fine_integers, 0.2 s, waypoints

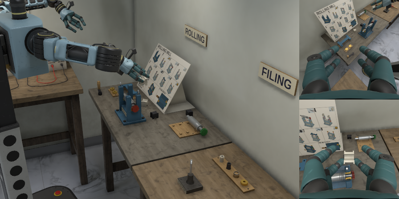R 517 -259 1054, 73 -28 -62, -35 -94 1, 58, tips 19 -37 131, 19 37 131, -19 19 130, -19 -19 130. L 462 310 1189, 38 -66 -64, -87 -50 0, 47, tips 19 32 131, 19 -31 131, -19 -31 131, -19 31 131. Base. Camera -363 -1548 1681, 52 73 -44, 81 -58 0
51679,-25944,105400,26485,-4805,12765,5752,1864,-3684,13123,1857,3689,13096,-1857,1863,13026,-1857,-1882,13018,46160,31030,118935,21808,-12589,10153,4681,1857,3163,13133,1857,-3138,13143,-1857,-3114,13109,-1857,3084,13107,0,0,0

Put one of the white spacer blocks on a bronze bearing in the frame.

52593,-18629,106579,26747,-4146,13016,5835,1864,-3746,13123,1857,3722,13098,-1857,-168,12148,-1857,185,12135,46162,31050,118926,21792,-12582,10157,4667,1857,3209,13128,1857,-3173,13134,-1857,-3150,13076,-1857,3194,13084,4,12,1
